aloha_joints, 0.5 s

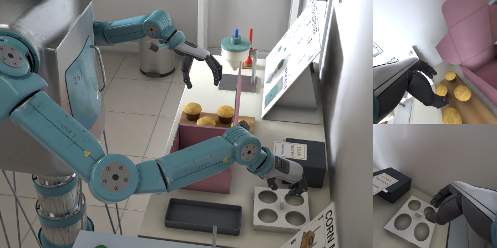R joints 53 19 -49 69 36 -54 45, 630 -107 938, 3 34 -94, 100 -4 2, 25, tips 15 27 124, 21 66 125, 4 67 125. L joints -16 36 9 136 34 -60 24, 392 283 982, 23 -24 -94, -97 0 -24, 67, tips 15 -6 124, 21 -89 126, 4 -88 125. Torso joints 391. Base. Camera 518 -1046 1785, -11 81 -58, 99 13 0
[-0.273, 0.625, 0.159, 2.365, 0.589, -1.046, 0.424, 0.70, 0.015, -0.006, 0.124, 0.021, -0.089, 0.126, 0.004, -0.088, 0.125, 0.917, 0.339, -0.859, 1.210, 0.625, -0.936, 0.785, 0.26, 0.015, 0.027, 0.124, 0.021, 0.066, 0.125, 0.004, 0.067, 0.125, 0.391, 0.000, 0.000, 0.000]

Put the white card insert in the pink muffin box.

[-0.316, 0.682, 0.202, 2.327, 0.631, -1.024, 0.371, 0.70, 0.015, -0.005, 0.124, 0.021, -0.089, 0.126, 0.004, -0.088, 0.125, 0.966, 0.205, -0.892, 0.998, 0.602, -0.873, 0.737, 0.27, 0.015, 0.026, 0.125, 0.021, 0.068, 0.125, 0.004, 0.067, 0.125, 0.391, 0.000, 0.000, 0.000]
